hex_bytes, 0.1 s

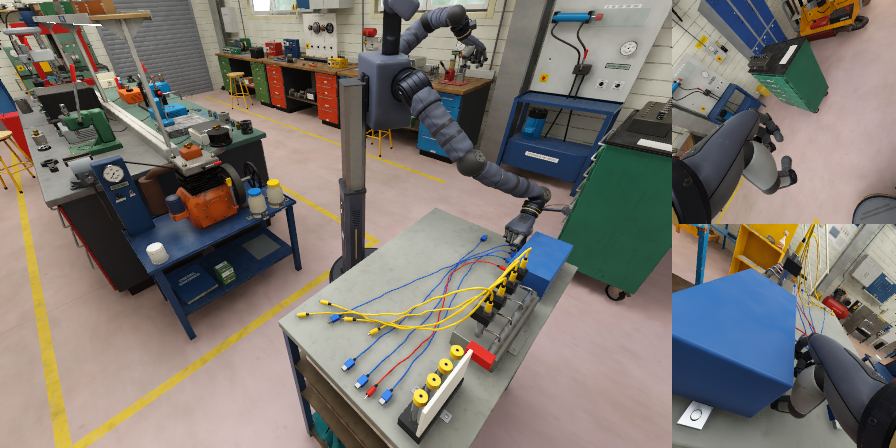R 639 779 864, -10 96 -24, -77 -23 -60, 17, tips 17 25 107, 16 74 107, 6 41 76, -10 40 62, -22 40 55. L 569 262 1445, 0 100 0, -98 0 -19, 13, tips 17 -27 106, 17 -67 107, 6 -43 74, -10 -40 66, -21 -39 60. Base. Camera 807, -3 59 81, 100 4 0

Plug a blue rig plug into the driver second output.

7FB8037E480A8027F3CDD8008008008008008008008107EE8017FD80C7FE7FE80F800800800800800800DCC8008008008008008008008008008008008008008008007FB8007FF
